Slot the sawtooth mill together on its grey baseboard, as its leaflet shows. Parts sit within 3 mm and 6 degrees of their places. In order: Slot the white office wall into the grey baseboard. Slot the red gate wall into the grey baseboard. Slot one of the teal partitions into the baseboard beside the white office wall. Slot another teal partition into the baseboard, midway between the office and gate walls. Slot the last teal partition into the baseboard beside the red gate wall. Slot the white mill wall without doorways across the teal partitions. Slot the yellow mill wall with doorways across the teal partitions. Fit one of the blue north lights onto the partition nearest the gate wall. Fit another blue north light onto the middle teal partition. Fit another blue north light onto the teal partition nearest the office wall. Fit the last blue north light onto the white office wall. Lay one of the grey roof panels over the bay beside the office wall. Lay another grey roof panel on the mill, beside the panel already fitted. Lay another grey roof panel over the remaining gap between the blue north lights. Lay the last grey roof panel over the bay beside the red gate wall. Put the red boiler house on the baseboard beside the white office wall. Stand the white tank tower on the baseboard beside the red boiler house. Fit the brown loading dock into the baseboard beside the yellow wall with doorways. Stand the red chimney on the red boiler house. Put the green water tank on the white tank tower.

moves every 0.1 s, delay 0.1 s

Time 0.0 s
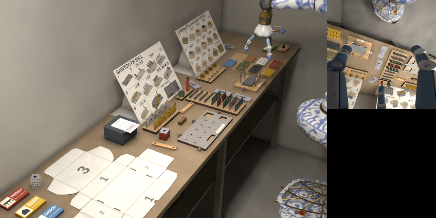C532 R622724754500600500432500427142t500418647i571541647m429541647e697659721

hold
R498502498500502500500t500506500i495497500m505497500
R494505495500506500500t500512500i490494500m510494500
R488509492500511500500i490494500m510494500
R484515490500515500500t500509499i491495499m509495499
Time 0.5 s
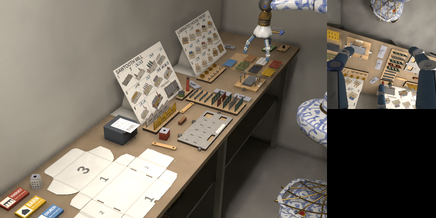C532 R621726753500600500428500431131t500427647i564537647m436537647e697659721

R482519488500518500500t500506500i491495500m509495500
R482520487500519500500t500506500i490495500m510495500
R482521487500519501500t500506500i490494500m510494500
R482521487500519501500t500507500i490494500m510494500
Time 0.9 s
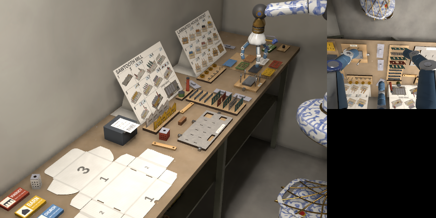C532 R612735747501600500410501456106t500436647i551530647m449530647e690662724

R482521487500519500500t500507500i490494500m510494500
R482521487500519500500t500508500i490494500m510494500
R482521488500519501500t500508500i490494500m510494500
R482520488500520501500t500509500i490494500m510494500
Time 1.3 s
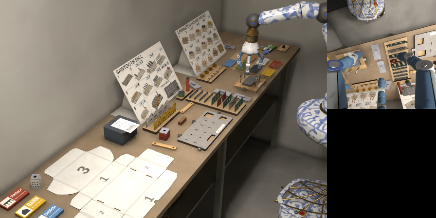C532 R605743742501600500402501479085t500444647i541524647m459524647e684664725

R482521488500520501500t500509500i489494500m511494500
R482522487500519501500t500509500i489494500m511494500
R483522488500519501500t500512500i489494500m511494500
R483522489500519500500t500512500i489494500m511494500
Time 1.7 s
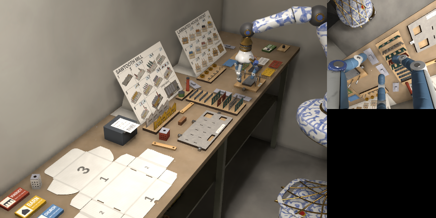C532 R597754736500600500401500512056t500457647i528516647m472516647e675668726

R484524489499519500500t500512500i495497500m505497500
R485524489500519501500t500512500i495497500m505497500
R488523491500518501500t500512500i496498500m504498500
R490522493500516501500t500502499i495497498m505497498
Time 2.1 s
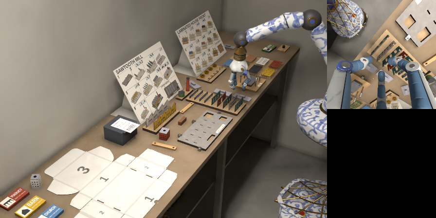C532 R591763732500600500407500536037t500470647i521513647m479512647e668672725

R493518496500512501500t500509497i486491494m514492494
R497513498500509500500t500504500i499499500m501499500
R499507499500505500500t500508498i494496497m506496497
Rt500512495i488493493m512493493
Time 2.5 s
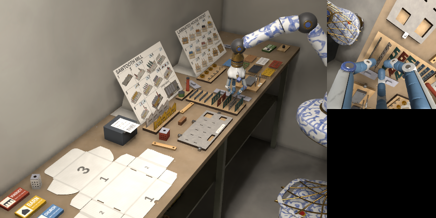C532 R588770730500600500414500551019t500478646i513507645m487508645e664675724

Rt500499500i503502501m497502501
Rt500497503i508505504m492505504
hold
hold
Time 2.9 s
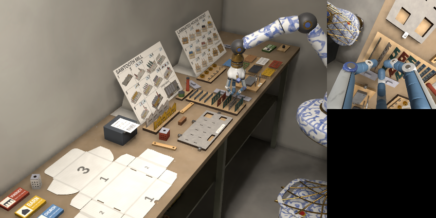C532 R588770730500600500414500552020t500480646i515508645m485509645e663675724

hold
hold
R499505503t500504500i497498500m503498500
R498511505t500506500i496497500m504497500
R498516504t500506500i495497500m504497500
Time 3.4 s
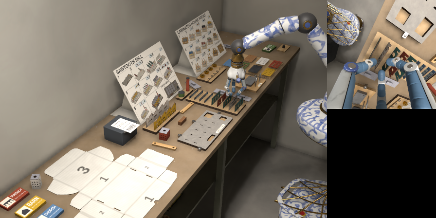C532 R588771730500600500414500552026t500479647i518510647m482511647e663676725

R499518501t500506500i495497500m505497500
R500517500t500506500i495498500m505498500
R500515500t500506500i495497500m505498500
R500510500t500506500i495497500m505497500
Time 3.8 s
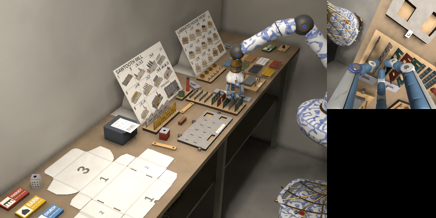C532 R588779731500600500414500552010t500488647i512507647m488507647e660679726

R500506500t500502500i495497500m505497500
R501503500t500500499i495496499m500499499
Rt500503499i496497499m501498499
Rt500509496i494495496m506495496
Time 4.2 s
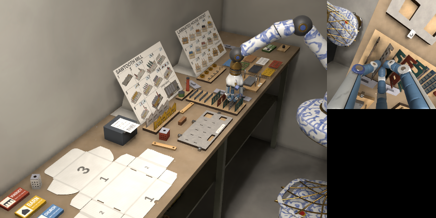C532 R588782731500600500414500552004t500489648i508506648m492506647e659679726

Rt500514493i489493492m513492492
Rt500517491i485489488m517489489
Ri486489489m515490490
R500499500t500515492m514490491
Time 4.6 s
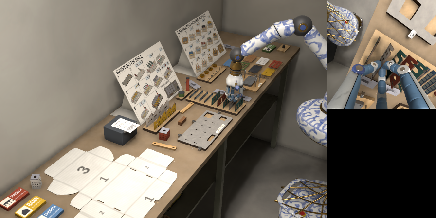C532 R588782731500600500414500552000t500491647i505505646m494505646e659679726

R500493500i487489490
R500486500m513489491
R501481500501495499500
R503479500502490498500
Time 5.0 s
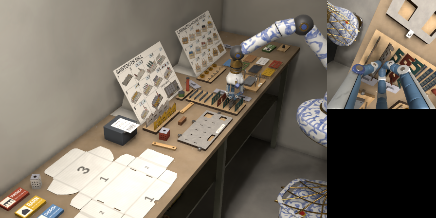C532 R588778731500600500414500551000t500491647i505505646m494505646e660678726

R508474501503486497500
R513471503503483496500
R519472503503482495500
R523476504504482494500i488488490m512489491
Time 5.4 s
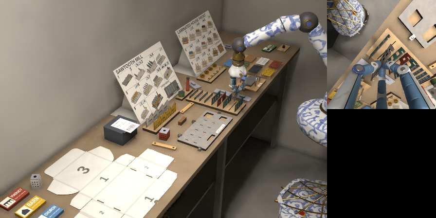C532 R592767732504600505405502531000t500491647i505505646m494505646e665674724

R526478505504482494500
R528481505503482494500
R528483506502483494500
R526485506502485494500
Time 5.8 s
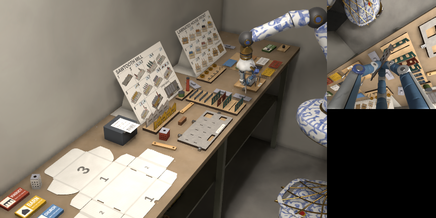C532 R603758735510599512401509504000t500491647i506505646m494505646e673668722

R522490504501487494500
R516495503501490495500
R509498502
Ri489487490m512488491
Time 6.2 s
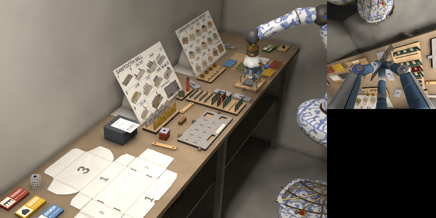C532 R612754737514598516402516487000t500491647i506505646m494505646e680665721

hold
hold
Ri485490490m515491490
B503505502
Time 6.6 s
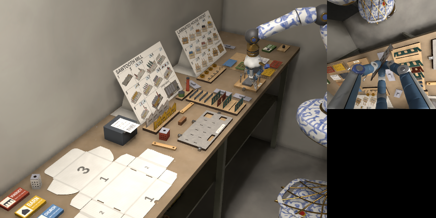C532 R612754736514598516402516488000t500491647i506504646m494505646e680665721

B508513505
B513524509
B518533512
B522541515
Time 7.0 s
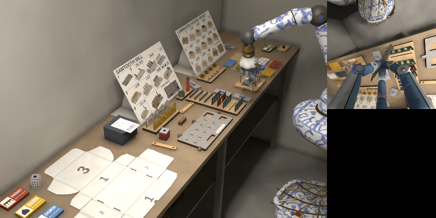C532 R604754732514598516402516486000t500491647i506505646m494505646e674665718

B526547518
B529553521
B532557522
B532559522
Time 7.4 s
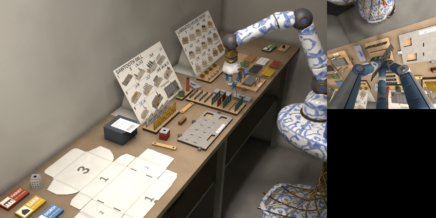C532 R579754717513598517403516480000t500491647i506505646m494505646e652665708

B532559522
B532558522
B530554521
B528550519
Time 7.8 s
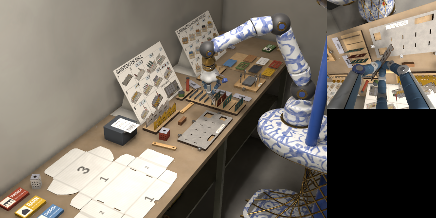C532 R551754698512598518405516474000t500491647i506505646m494505646e624665694

B524544517
B520537514
B515527510
B510518507
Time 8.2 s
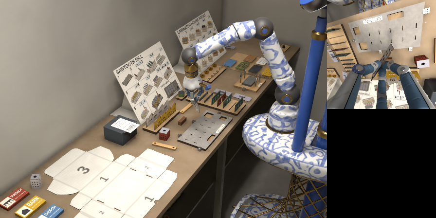C532 R532754683511598518406517470000t500491647i506505646m494505646e604665681

B505508503
hold
hold
hold
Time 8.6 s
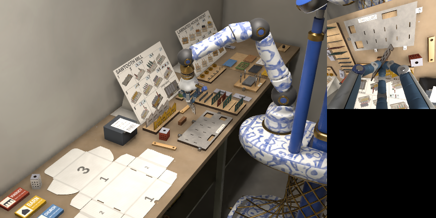C532 R529754681511598518406516469000t500491647i506505646m494505646e598665678

hold
R505504502501496499500
R511509504501492497500
R516513506502488495500
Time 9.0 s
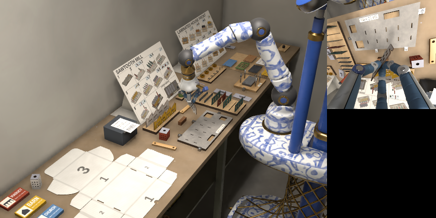C532 R530755681511597519408518465000t500491647i506505646m494505646e599664678

R519515508502485494500
R521517509502483493500
R521517509502483493500
R521517508502483492500
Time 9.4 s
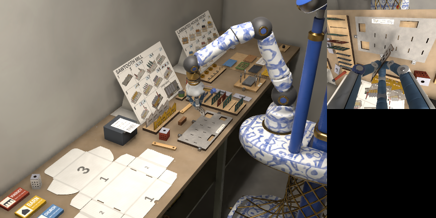C532 R539762685515596525420527446000t500491647i506505646m494505646e601664679

R521518508502483492500
R520519508502484492500
R518519507502485492500
R514518505501487493500
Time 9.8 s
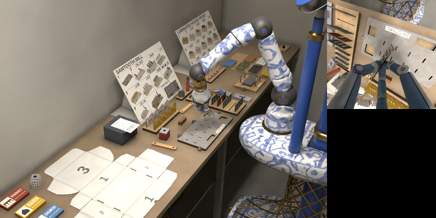C532 R549771689520592533442538428000t500491647i506505646m494505646e601664679

R509516503501489494500
R505514502501493496500
R502511501
R501507500
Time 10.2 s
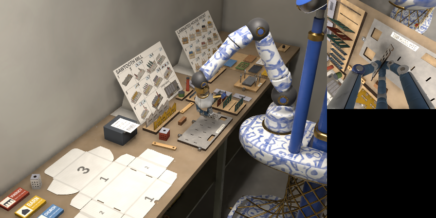C532 R551777690521591536452542423000t500491647i506505646m494505646e598665680

R500502500500500500500
R500500500
hold
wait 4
R500503500501500498500
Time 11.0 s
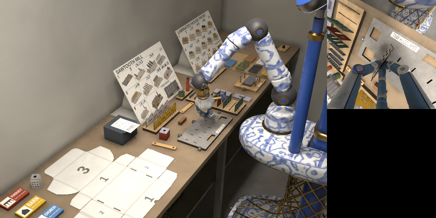C532 R551778690521591536452542423000t500491647i506505646m494505646e597665680

R500506500503500497500i485489489m514489490
R500506500
R500504500
R500502500
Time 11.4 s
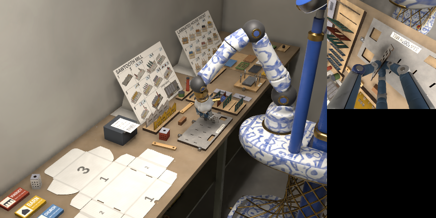C532 R551780690524589538454545424000t500491647i506505646m494505646e594667680

R500502499
hold
R500501499
R499501500499500501500
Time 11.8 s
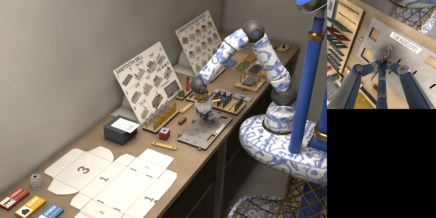C532 R551780690524589539454545424000t500491647i506505646m494505646e594667680

R500501500497500502500
R503500503492500504500
R504498507488500507500
R505498509485500509500
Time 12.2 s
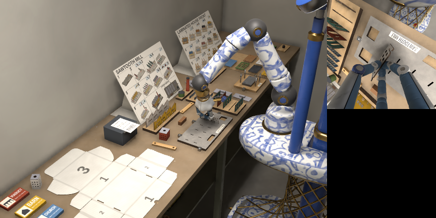C532 R552781690520593531452537421000t500491647i506505646m494505646e596666681

R505500509484500510500
R505501509484500510500
R505502509486500509500
R504503506491500506500
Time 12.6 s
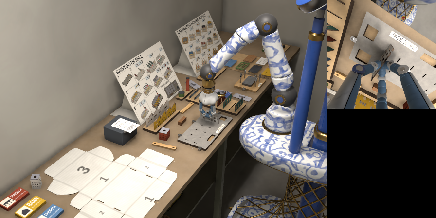C532 R553781693506599509448511415000t500491647i506505646m494505646e607662684

R502503502496500503500
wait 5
Rt500508496i492495495m507495495
Rt500499500i499500500m501500500
Ri501500500m499500500
R500501500t500498500i501500500m499500500
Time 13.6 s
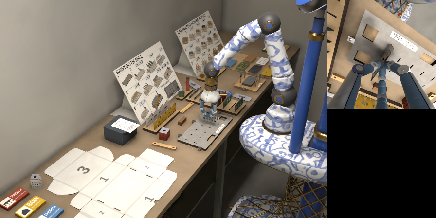C532 R554781694502600503448504415002t500490647i506506647m493506646e611661685

Rt500499499i502501499m498501499
R500500500t500498499i502501499m498501499
Rt500493499i507503500m494503500
Rm494502501
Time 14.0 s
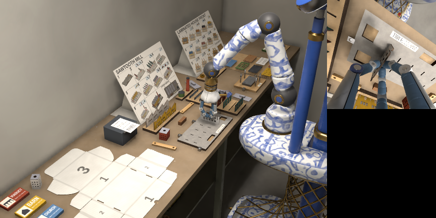C532 R554782694502600503448504415007t500488647i508507646m492507645e611661686

Rt500496500
Ri503500500
R500498500t500498500i504501500m496502500
R500491500t500496500i505502500m495502500
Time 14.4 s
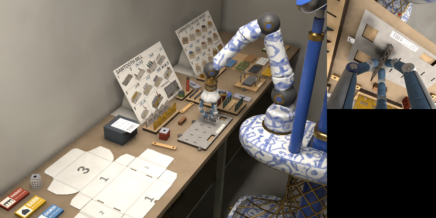C532 R554781694502600503448504415018t500482647i515509646m486509646e611661685

R500483501499502500500
R502483505499507500500
R504488510500512500500
R507493515500516501500
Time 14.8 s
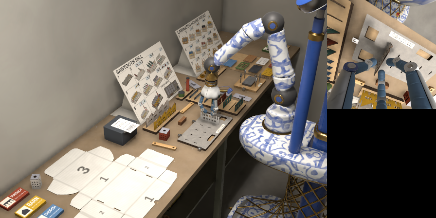C532 R555775695502600503442503418027t500479647i519511646m482510646e614660683

R508495518500518501500
R509496520500519501500
R508497520500519500500
R509498520500520500500
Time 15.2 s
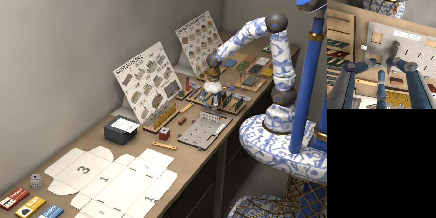C532 R558773703501600502422502437027t500479647i519511647m482510646e617659683

R509499520500519500500
R509499520500519501500
R509499520500519501500
R509500520500519500500
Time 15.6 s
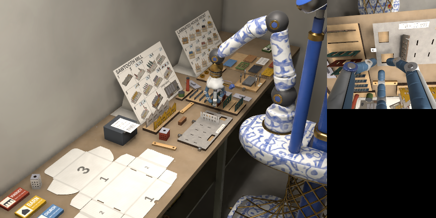C532 R562773712501600501408501462027t500479647i519511647m482510646e619659684

R509500520500519500500
R508500520500519501500
R508500520500519501500
R508500520500519500500
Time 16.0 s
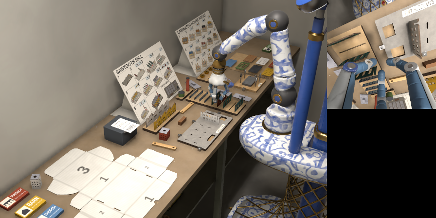C532 R565773720500600501401500489027t500479647i519511647m482510646e619659686

R509500520500519500500
R509500520500519500500
R509500520500519500500
R508500520500519500500
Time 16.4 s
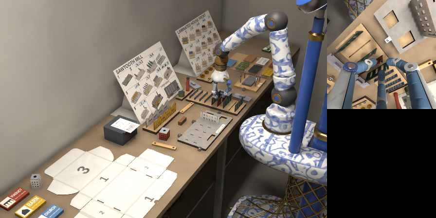C532 R569773729501600500402500518027t500479647i519511647m482510646e619659688

R508501520500519501500
R508501518500517501500
R507501515500515500500
R505502511500511500500
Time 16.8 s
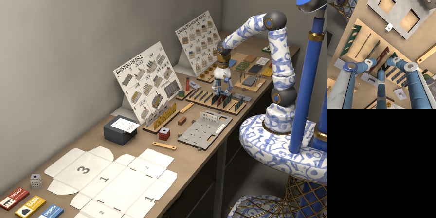C532 R573774737500600500410500543027t500479647i519511647m482510646e618660691

R503503507500508500500
R502502504
hold
hold
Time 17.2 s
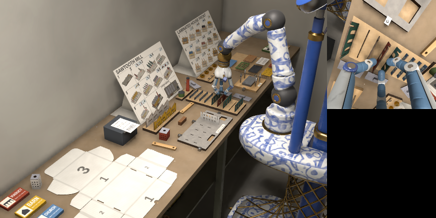C532 R574775740500600499414500552027t500479647i519511647m482510646e618661693

hold
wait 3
R500506499t500505500i496498500m504498500
R501512499
R501514500501500499500t500505500i496497500
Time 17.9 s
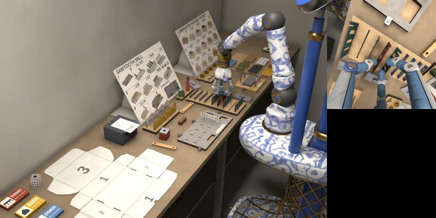C532 R574776740500600500414500551024t500481647i517510647m483510646e617661693

R500512500t500505500i496497500m504498500
R499509500500500500500t500505500i496497500m504498500
R500506500t500505500i496498500m504498500
R500503500t500505500i495498500m504498500
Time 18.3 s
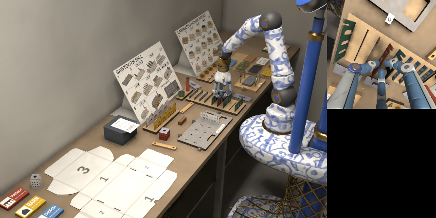C532 R574781740500600500414500551012t500487647i513507647m487507647e615662696

Rt500505500i495498500m504497500
Rt500501500i495497500m504497500
R500500500t500499500i495496500m500499500
Ri495496499
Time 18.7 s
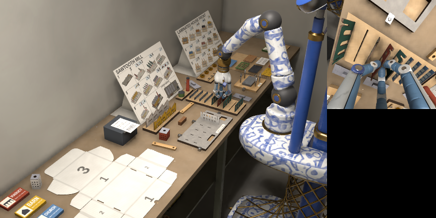C532 R574781740500600500414500551006t500489647i509506648m491506647e615662696

Rt500506497i496497497m505497497
Rt500511495i490494493m511493494
Rt500516492i485491488m517490489
R500499500i485490489
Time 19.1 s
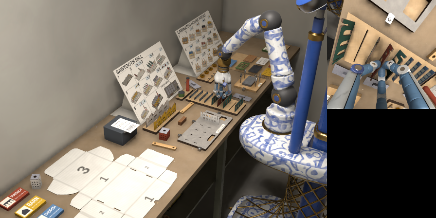C532 R574782740500600500414500551001t500490647i506505646m493505646e615662696

R500493500
R500486499500499500500m514491491
R499479497501495499500
R497474494502491499500i487490490m515491490
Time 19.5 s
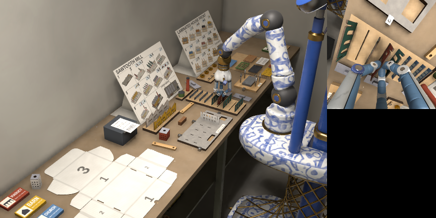C532 R574778739501600500414500550000t500491646i505505646m493505646e616662695

R491472483503486498500
R486472472504483497500
R481479464504482496500
R480488461503482495500
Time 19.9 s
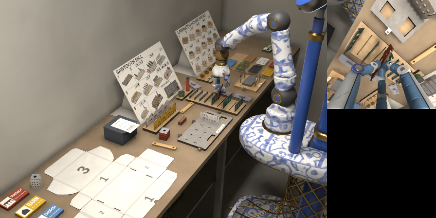C532 R569766731503600506405501531000t500491646i505505646m494505645e621658686

R478494459503481495500
R478498458503481496500
R479500458502482495500
R478501458502482495500
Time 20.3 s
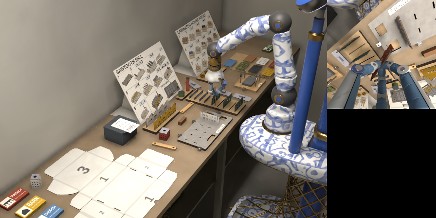C532 R560764713507599513400507503000t500491646i505505646m494505645e621658680

R477502459502482495500
R478502458502482494500
R478501458502482494500
R478501458501482494500
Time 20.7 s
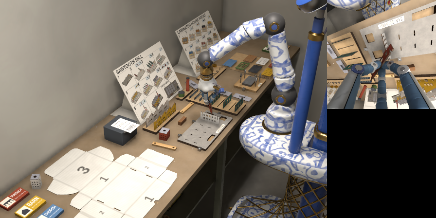C532 R550764693512597520405517474000t500491646i505505646m494505645e612660679

R478502458501482494500
R477502458501482493500
R477502458501482493500
R478502458501482493500
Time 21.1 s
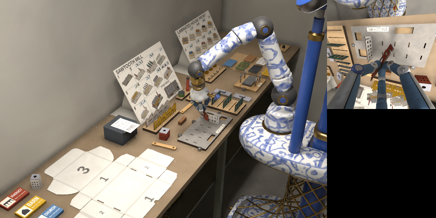C532 R541765677516596525415526453000t500491646i505505646m494505645e602663679

R478503458501482493500e465519494
R478506459501483493500
R479512461500483492500
R481516463500483492500
